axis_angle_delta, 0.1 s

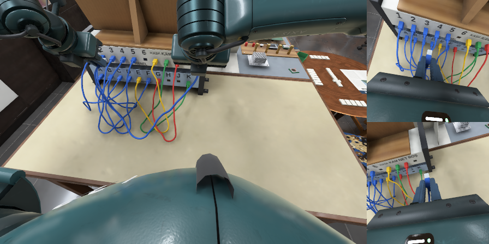R 482 18 228, 70 -1 -72, -1 -100 1, 13. L 494 321 201, 60 0 -80, 1 -100 0, 13. Base. Head 8 52. Camera 104 11 462, 61 9 -79, 14 -99 0

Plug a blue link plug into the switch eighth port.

right position: 1.9 5.2 -1.5; rotation: 0.65 -0.35 0.68 0.4; gripper: 0.0
left position: 0.8 1.9 -0.9; rotation: 0.66 -0.50 0.56 0.2; gripper: 0.0
base: 0.0 0.0 0.0
